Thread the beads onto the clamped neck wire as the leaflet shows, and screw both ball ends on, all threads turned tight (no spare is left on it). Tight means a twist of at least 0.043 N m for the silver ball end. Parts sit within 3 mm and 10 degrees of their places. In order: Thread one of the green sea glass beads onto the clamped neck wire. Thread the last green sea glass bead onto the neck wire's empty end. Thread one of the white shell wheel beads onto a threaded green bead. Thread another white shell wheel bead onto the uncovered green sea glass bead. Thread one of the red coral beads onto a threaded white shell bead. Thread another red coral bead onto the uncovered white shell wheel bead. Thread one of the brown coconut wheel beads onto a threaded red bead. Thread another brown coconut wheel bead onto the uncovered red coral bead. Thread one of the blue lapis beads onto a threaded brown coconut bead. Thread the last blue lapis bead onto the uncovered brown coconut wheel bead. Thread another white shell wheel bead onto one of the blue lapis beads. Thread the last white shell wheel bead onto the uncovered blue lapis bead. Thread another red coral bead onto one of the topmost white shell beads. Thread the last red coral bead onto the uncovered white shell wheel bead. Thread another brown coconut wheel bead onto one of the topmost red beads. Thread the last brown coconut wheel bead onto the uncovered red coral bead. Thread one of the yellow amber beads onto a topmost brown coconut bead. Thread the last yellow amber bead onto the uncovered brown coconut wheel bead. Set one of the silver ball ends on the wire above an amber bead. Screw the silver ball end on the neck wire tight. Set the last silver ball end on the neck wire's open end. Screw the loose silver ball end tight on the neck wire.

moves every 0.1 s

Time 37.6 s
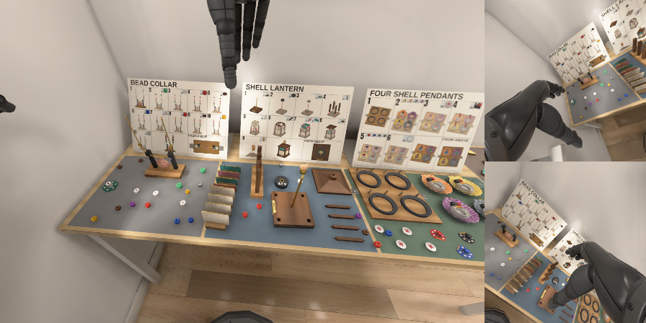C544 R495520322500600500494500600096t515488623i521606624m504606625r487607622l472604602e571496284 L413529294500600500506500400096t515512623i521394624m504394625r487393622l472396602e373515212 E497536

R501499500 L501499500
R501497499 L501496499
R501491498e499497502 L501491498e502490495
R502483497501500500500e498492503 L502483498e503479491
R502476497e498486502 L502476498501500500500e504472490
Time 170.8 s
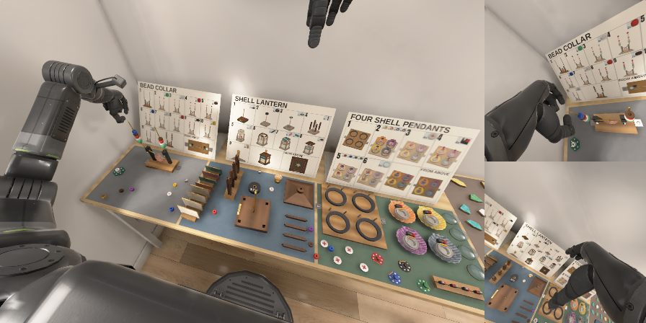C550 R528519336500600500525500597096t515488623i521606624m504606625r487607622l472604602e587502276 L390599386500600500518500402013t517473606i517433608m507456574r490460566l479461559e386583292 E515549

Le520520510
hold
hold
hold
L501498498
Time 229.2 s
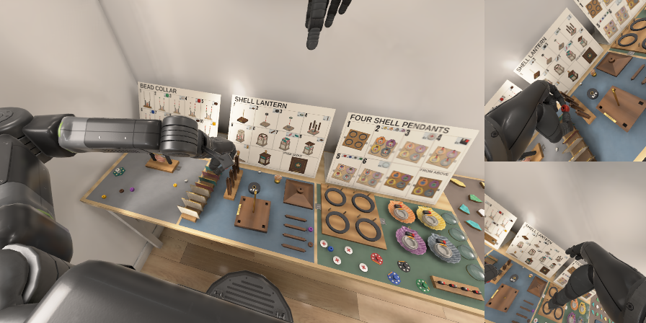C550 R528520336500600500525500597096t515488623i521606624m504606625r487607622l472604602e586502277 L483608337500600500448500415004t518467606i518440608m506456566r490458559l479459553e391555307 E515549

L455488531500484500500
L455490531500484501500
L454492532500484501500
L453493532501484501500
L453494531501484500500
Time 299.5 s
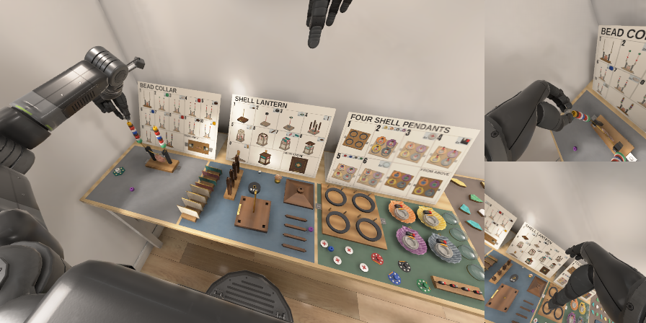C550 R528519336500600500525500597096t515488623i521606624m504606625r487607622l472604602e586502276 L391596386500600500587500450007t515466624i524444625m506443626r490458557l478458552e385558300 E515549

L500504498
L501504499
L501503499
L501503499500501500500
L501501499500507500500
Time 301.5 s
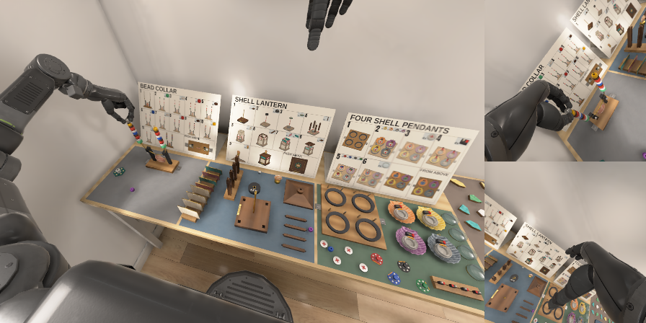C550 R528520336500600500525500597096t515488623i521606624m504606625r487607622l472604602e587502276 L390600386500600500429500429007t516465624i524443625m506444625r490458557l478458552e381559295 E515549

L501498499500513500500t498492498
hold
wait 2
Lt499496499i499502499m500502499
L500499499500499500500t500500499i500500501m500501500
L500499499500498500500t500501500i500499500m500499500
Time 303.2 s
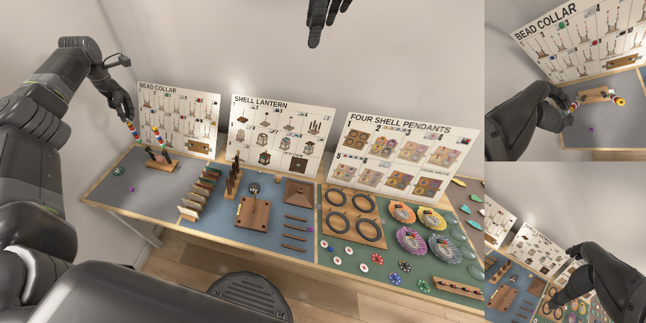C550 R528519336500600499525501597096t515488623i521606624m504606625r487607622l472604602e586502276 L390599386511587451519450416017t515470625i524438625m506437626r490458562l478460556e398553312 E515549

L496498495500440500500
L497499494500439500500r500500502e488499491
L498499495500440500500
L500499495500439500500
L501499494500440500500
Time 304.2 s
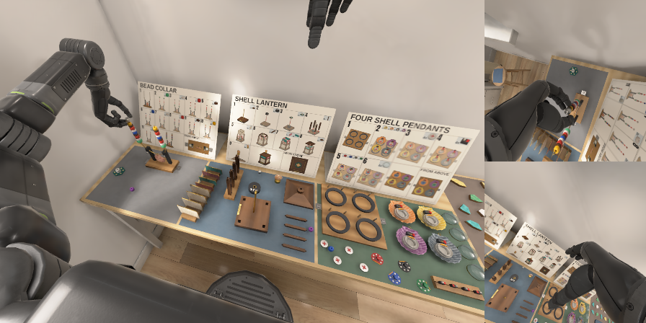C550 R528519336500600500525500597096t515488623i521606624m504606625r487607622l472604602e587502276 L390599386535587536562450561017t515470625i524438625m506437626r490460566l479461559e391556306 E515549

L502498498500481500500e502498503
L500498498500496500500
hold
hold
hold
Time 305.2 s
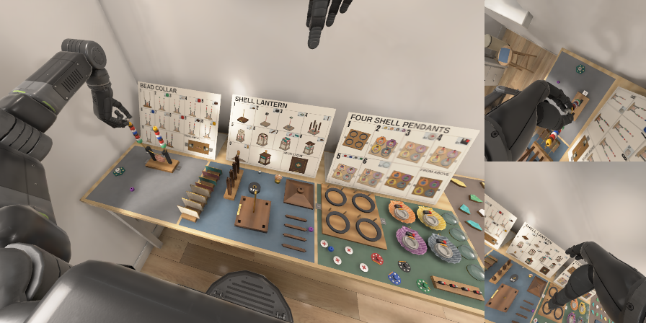C550 R528519336500600500525500597096t515488623i521606624m504606625r487607622l472604602e587502276 L390600385530587539552450569010t515467625i525443626m506441626r490460566l479461559e391555307 E515549

L501499499500507500500t501489496i499504498m500505497r500500498l500500498
L500498501501525500500t501487496r500500497l501500497
L498498502501546500500t501489497
L498498503501558500500t500491498r500500497l501499497
L499498504500560500500r500500497
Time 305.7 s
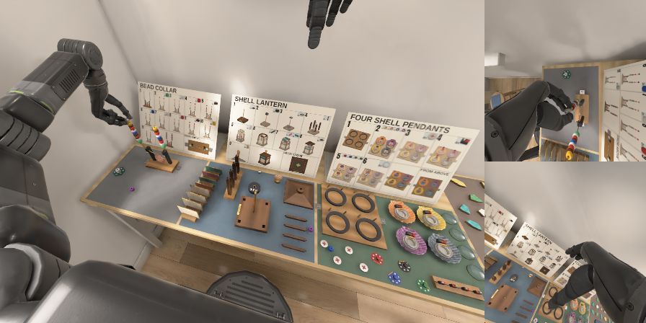C550 R528519336500600500525500597096t515488623i521606624m504606625r487607622l472604602e587502276 L390600386549586513583450523008t516465625i524442625m506441625r490460562l479460556e391555306 E515549

L500499504500560500500t500490497i499505498l500500498
L501499504501560500500t500488496m500505498r500500497l500500498e505495506
L502498504501560500500t500487496m500506498l500499498
L503498504501561501500r500499497l500499498
L504499503501561500500l500499498
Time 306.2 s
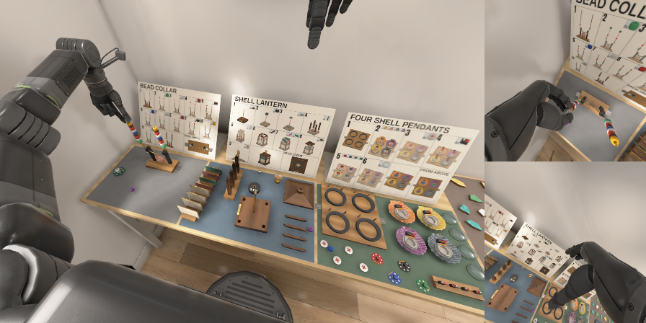C550 R528519336500600500525500597096t515488623i521606624m504606625r487607622l472604602e586502276 L390600387539586468567449445007t516465625i524444625m506442625r490459559l478459553e395553310 E515549

L505499502501560500500
L506498501501559500500r500499498l500499499
L506498500501560500500
L506499499500560500500
L506499498500560500500r500498499
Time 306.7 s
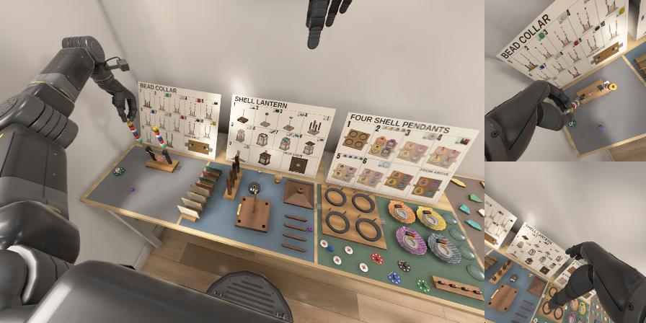C550 R528519336500600500525500597096t515488623i521606624m504606625r487607622l472604602e586502276 L391600387491586451485450415007t516466625i524444625m506443625r490458556l478458551e401553315 E515549

L506499497500561500500e508496504
L505499496501561500500
L504498495500560500500
L503499494500559500500
L503499494500560500500
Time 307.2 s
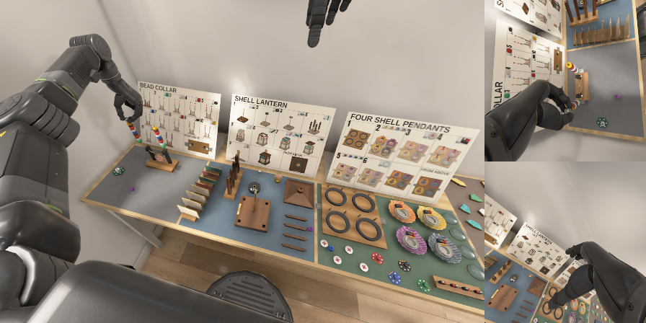C550 R528519336500600500525500597096t515488623i521606624m504606625r487607622l472604602e586502276 L391599386451586489416450480007t517465625i525443625m506443625r490457556l478458551e402552316 E515549

L501499493500560499500
L500499493499561500500t498487495m500504498
L499499494499561500500e491499492
L498499494500561500500e489499493
L498499495500556500500e489498491
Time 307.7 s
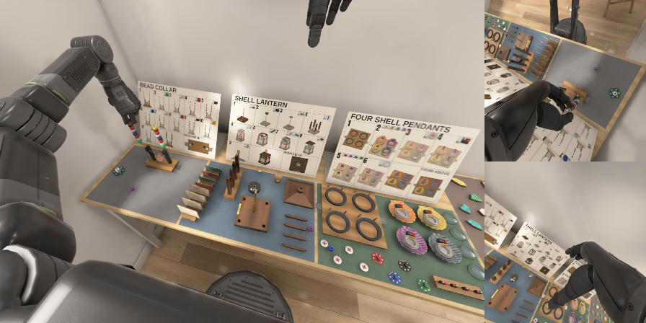C550 R528519336500600500525500597096t515488623i521606624m504606625r487607622l472604602e586502276 L391599386463586534436450558007t517464624i525442625m507442625r490457556l478458551e397553312 E515549

L499499496500536500500
L500499497499515500500
hold
hold
L502499499500499500500t498491497i499503499m500504498
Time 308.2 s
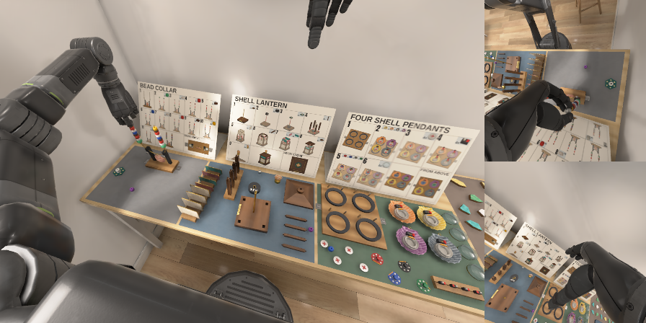C550 R528519336500600500525500597096t515488623i521606624m504606625r487607622l472604602e586502276 L391600385476587543458450576007t516465624i525443625m507442625r490457556l478458551e395553310 E515549

L502499499500498500500t499497499i500501500m500501500
L501499499500497500500t500501500i500499500m500499500
L502499499500494501500t500501500m500498500
L503499500501475501500t500501500i500498500m500498500
L504499502501454500500t500502500i500497500m500497500
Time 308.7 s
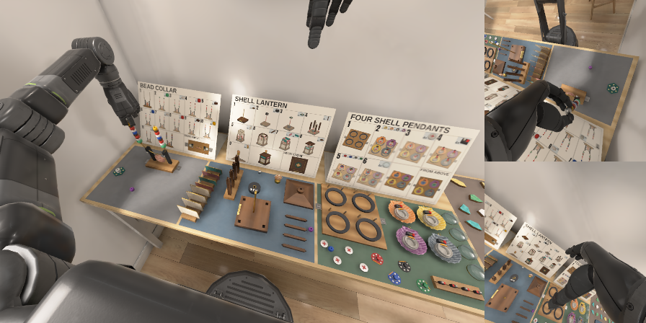C550 R528519336500600500525500597096t515488623i521606624m504606625r487607622l472604602e587502276 L391600386469587539447450568011t516467624i525441625m507440625r490457556l478458551e396553311 E515549

L504499503500442500500t500502500i500497500m500497500
L503498504500440500500t500502500i500497500
L501498504500440500500i500499500
L500498503500439500500r500501502l500501501
L500498503500440501500t499500500i499500500r500502504l501502503e507495504
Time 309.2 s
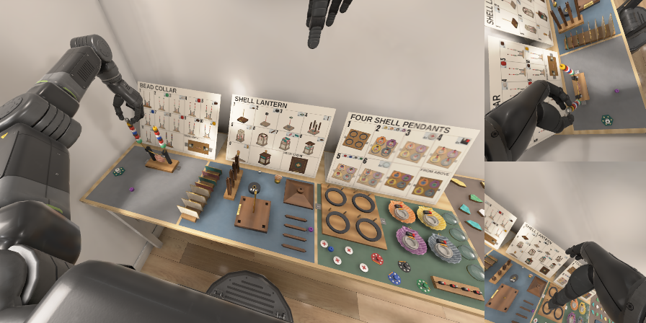C550 R528519336500600500525500597096t515488623i521606624m504606625r487607622l472604602e586502276 L391600386452587487416450479016t516469624i525438625m507437625r490457557l478459552e402553315 E515549

L499498503500441501500r500504505l500501503
L498498503501440501500i499499500r500502506l501501505
L497499502501439500500r500500504
L496498501500440500500r500500504l500500503
L495498500500441500500l500500502
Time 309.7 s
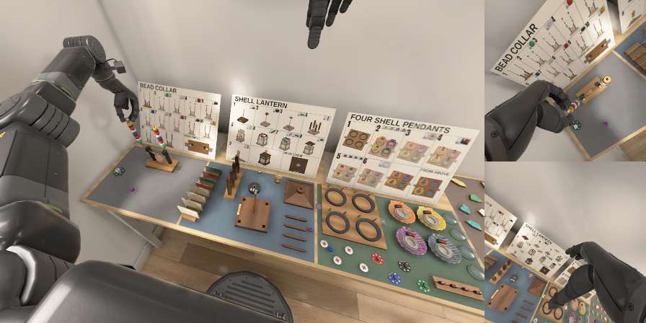C550 R528519336500600500525500597096t515488623i521606624m504606625r487607622l472604602e586502276 L391600387488586451478450417017t515469625i524437625m507437625r490460564l478460557e402553315 E515549

L495498499500441501500r500500502l500500502
L496499497500440501500e486500491
L497498496500439500500r500500501e485499488
L497498495500439500500l500501501
L497498495500440500500
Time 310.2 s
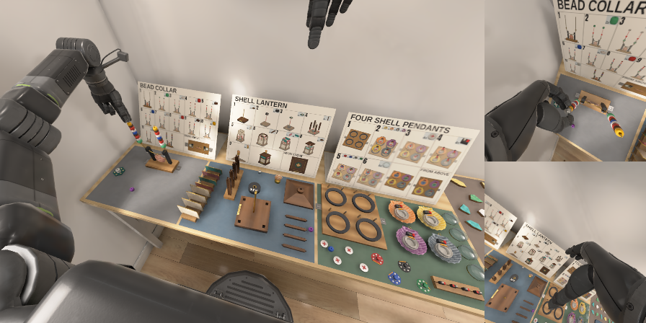C550 R528519336500600500525500597096t515488623i521606624m504606625r487607622l472604602e587502276 L390600386532586461555450434017t515469625i524437625m507437625r490460566l478460559e395553310 E515549

L498499495500439500500
L499499494500440500500
L500498493500440500500
L501498493500440500500l501500500e495499496
L502498493499439500500
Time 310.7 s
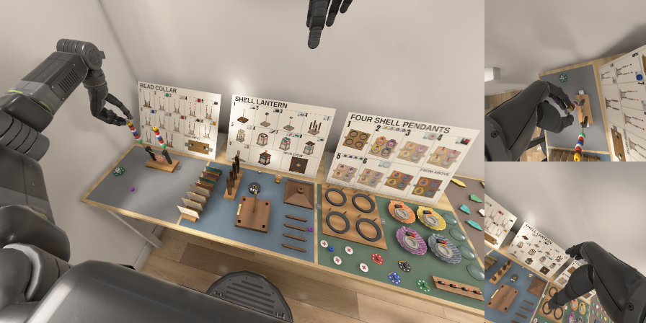C550 R528519336500600500525500597096t515488623i521606624m504606625r487607622l472604602e587502276 L390600386548587515583450525017t515469625i524437625m507437625r490460566l479461560e391555306 E515549

L504498494499440500500
L504499495500443500500
L503499497500464500500
L501499498500485500500
hold
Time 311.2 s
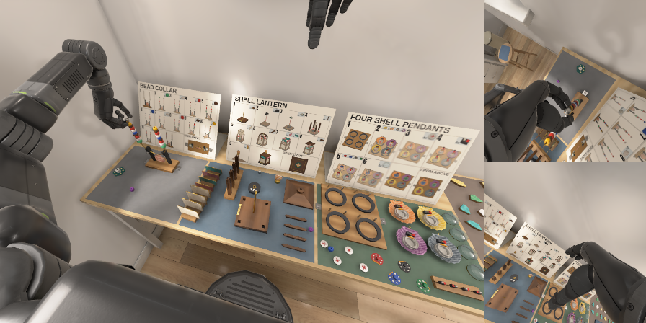C550 R528519336500600500525500597096t515488623i521606624m504606625r487607622l472604602e586502276 L390600385529587541550450571017t515469625i524437625m507437625r490460566l479461560e391556307 E515549

hold
L501498498500501500500t500497500i500502500m500502500
L501498498500502500500t500495500i500504500m500504500
L501498499500503500500t500495500i500505500m500504500
L501498499500503500500t500499500i500505500m500505500
L501499499500503500500t500498499i500501500m500501500
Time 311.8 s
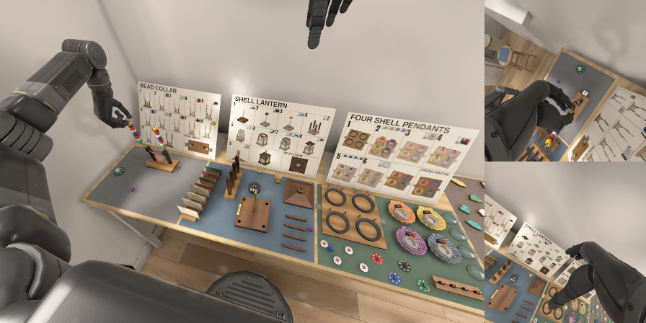C550 R528519336500600500525500597096t515488623i521606624m504606625r487607622l472604602e587502276 L390600385530587540552450569011t515467625i524440626m507440626r490460566l479461560e391556307 E515549

L500499499500506500500t500494498i499502499m499502499l500500499
L499499501500525500500t501489497i499503499m499503498r500500497l500500498
L498498503500546500500t501486496i499505498m499505497l501500497
L498498503501558500500r500500497
L499499503501560500500i499505498m500505498r500500497l501500497e500496501
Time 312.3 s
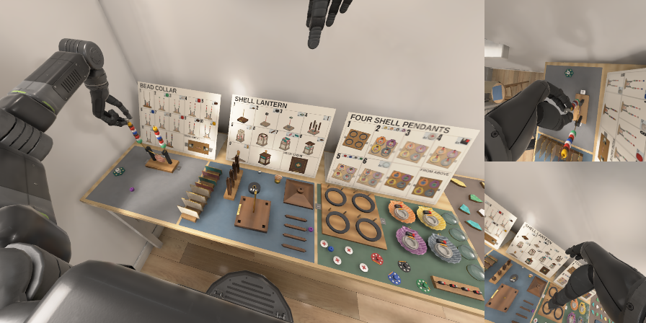C550 R528519336500600500525500597096t515488623i521606624m504606625r487607622l472604602e586502276 L390600386547587518580450532007t516464624i524442625m506441625r490460563l479461557e391555307 E515549

L500499504501560500500t499491497i499503499m500504499r500500497
L501498504500559500500t499490497i499503499l500500498
L502499504500560500500t499489496m500505498r500500497l500500498
L503499503501561500500i499504499l500500498
L504498503501561500500r500499497l500499498
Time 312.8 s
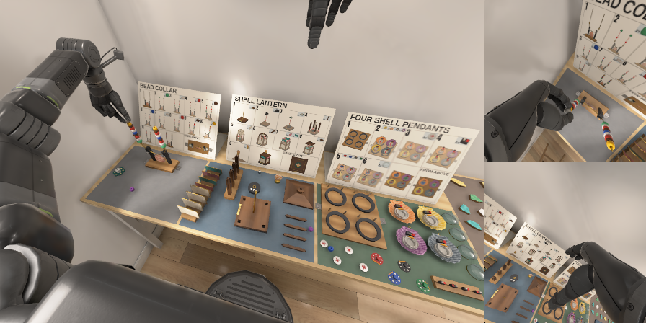C550 R528519336500600500525500597096t515488623i521606624m504606625r487607622l472604602e586502276 L390600386539586468567449445007t516465624i523442625m505442625r491460559l479461554e395554310 E515549

L504498502501560500500e512496509
L505499501501560500500e512495509
L506499500501560500500t498488497m501503499r499499499l500499499
L505498499501560500500
L506498498501561500500
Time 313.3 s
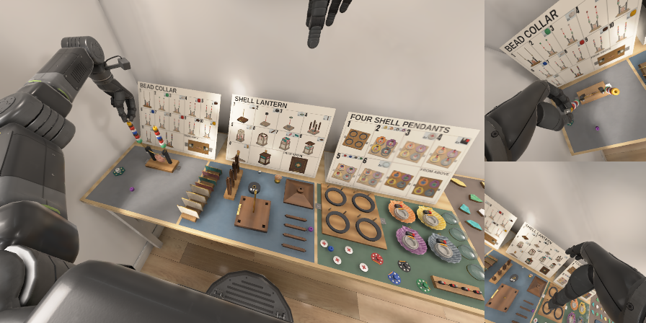C550 R528519336500600500525500597096t515488623i521606624m504606625r487607622l472604602e586502276 L391600387491586451484450415008t516465625i523443625m506442625r490459557l479459552e401552315 E515549

L505499497500560500500t498488496i500503499r500499499l500499499
L505499496500561500500
L504499495500560500500
L503499494500560500500e496500497
L502499494500561500500e494499496
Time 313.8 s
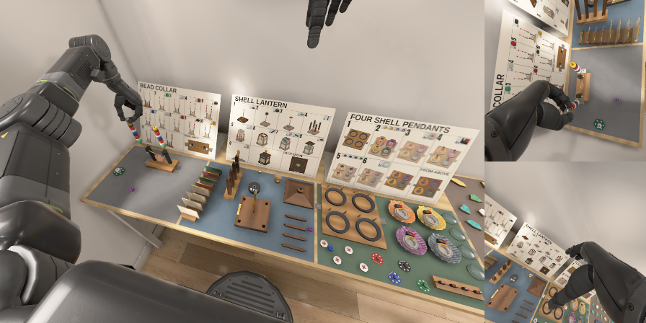C550 R528519336500600500525500597096t515488623i521606624m504606625r487607622l472604602e586502277 L391600386452586484418450472007t516465625i524442625m507442625r490458556l478458551e402553316 E515549

L502499494500560499500e492500493
L501499493500560499500t496489496r500499500
L500499494500560500500
L499499494500561500500
L498499495499557500500
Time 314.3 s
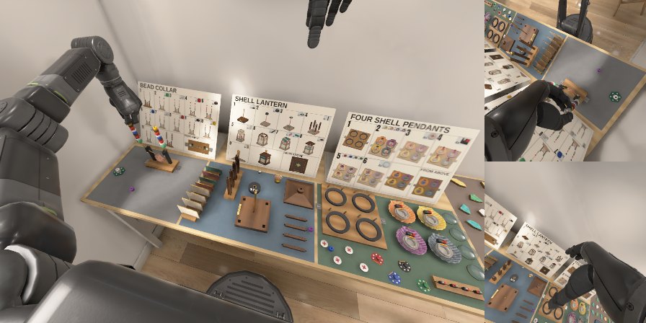C550 R528519336500600500525500597096t515488623i521606624m504606625r487607622l472604602e586502276 L391599386463586534435450557007t516464624i524442625m507441625r490457556l478458551e397554312 E515549

L499499497499537500500
L501499498
hold
hold
Lt499495498i499502499m500503499
L502499498500499500500t500499500i500499500m500500501
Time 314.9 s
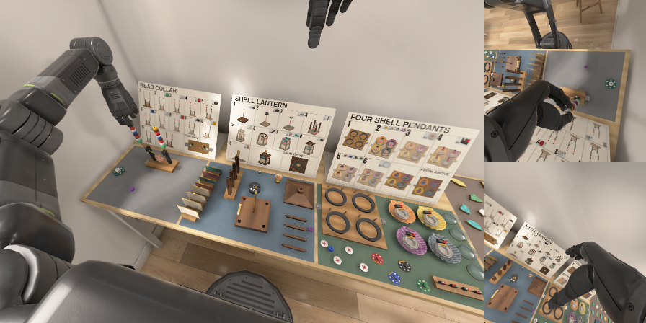C550 R528519336500600500525500597096t515488623i521606624m504606625r487607622l472604602e587502276 L391600386476587543457450575008t515464624i524442625m507441625r490457556l478458551e395554311 E515549

L502499499500498500500t500501500m500499500
L502499499500494501500t500501500i500498500m500498500
L503499500500475501500t500501500i500498500m500497500
L504499502500454500500t500502500i500497500m500496500e509497507
L504499503500442500500t500502500i500497500
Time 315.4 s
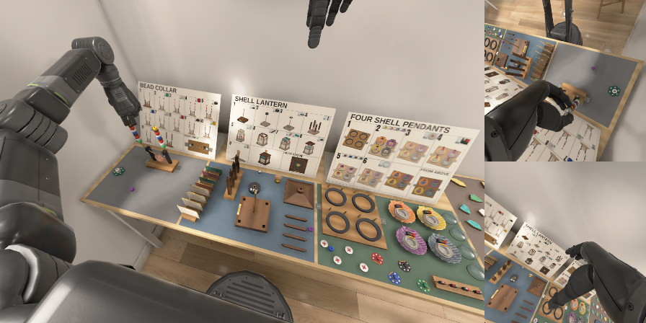C550 R528519336500600500525500597096t515488623i521606624m504606625r487607622l472604602e586502276 L391600386462587533435450557014t515467625i524439625m507438625r490457556l478458551e397554312 E515549

L503498504500439500500t500502499i500498500m500499500
L502498503500440500500r500501502l500501501
L501498503500440501500t500501500m500501500r500501504l500501504
L500498503500440501500r500501503l500501503
L499498503501440501500r500501506l501501505
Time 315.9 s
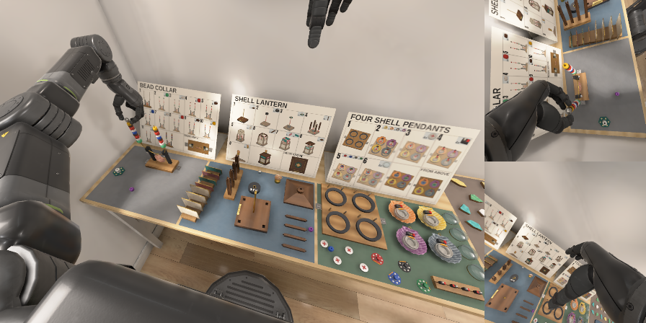C550 R528519336500600500525500597096t515488623i521606624m504606625r487607622l472604602e586502276 L391600386453586482419450471017t515469624i524437625m507437625r490458559l478460554e403553316 E515549

L497498503501439500500i499500500l500500503e499497499
L496499502500439500500r500501505l500500503
L496498501500440500500l500500502
L496499500500440501500
L496498499500440501500r500500501
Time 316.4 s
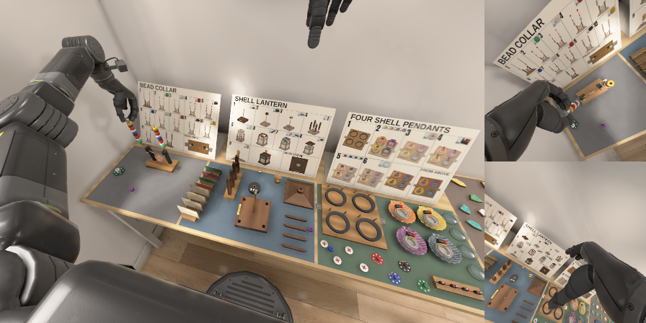C550 R528519336500600500525500597096t515488623i521606624m504606625r487607622l472604602e586502276 L390600387493586450487450415017t515469624i523437625m507437625r490460565l478460558e401553314 E515549

L496498498500440500500l500500501
L496498496500439500500e486501489
L496499495500439500500e486500490
L498498495500440500500l501501501e488500490
L498499494500439500500e489501490
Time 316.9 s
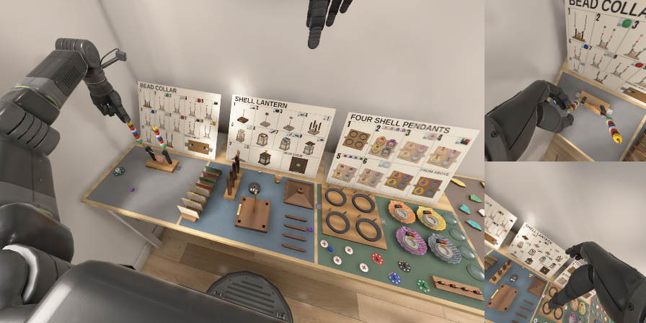C550 R528519336500600500525500597096t515488623i521606624m504606625r487607622l472604602e587502276 L390600386540586469568450447017t515469624i523437625m507437625r490460566l478460559e394554309 E515549

L499499494500440501500
L500498494500440500500
L502498494500439500500
L502498493499440500500
L503499494499440500500
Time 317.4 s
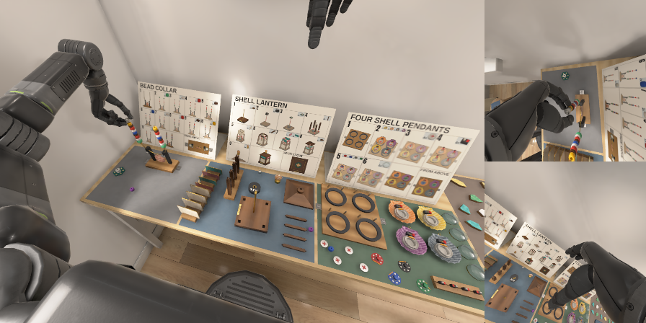C550 R528519336500600500525500597096t515488623i521606624m504606625r487607622l472604602e587502276 L390600386546587520579450535017t515469624i523437625m507437625r490460566l479461560e391555306 E515549

L504498495500444500500e502501501
L504499496500463500500
L501498498500485500500
hold
hold
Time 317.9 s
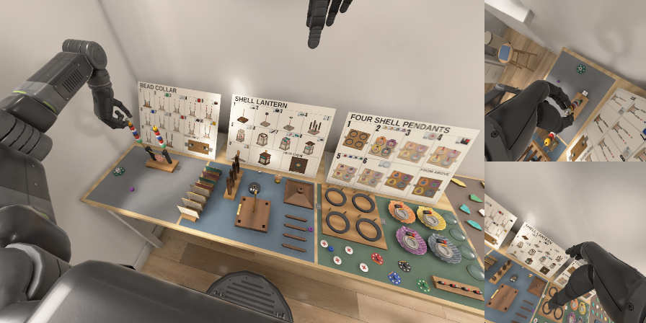C550 R528519336500600500525500597096t515488623i521606624m504606625r487607622l472604602e586502276 L390600385529587541550450571017t515469624i523437625m507437625r490460566l479461560e391555307 E515549

L501498498500501500500t500497500i500502500m500503500
L501498498500502500500t500495500i500504500m500505500
L501498499500502500500t500495500
L501499499500502500500t500497500i500504500
L501499499500503500500t500500499i500504500m500500499
